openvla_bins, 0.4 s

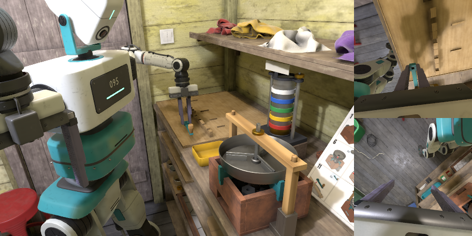R -212 133 403, 7 91 40, 61 -36 71, 128. L 43 16 1190, 10 97 20, 98 -13 14, 23. Base. Camera 1403, -7 -92 -40

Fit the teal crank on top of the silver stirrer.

128 128 128 128 128 128 255 146 113 58 128 128 127 22 128 128 128
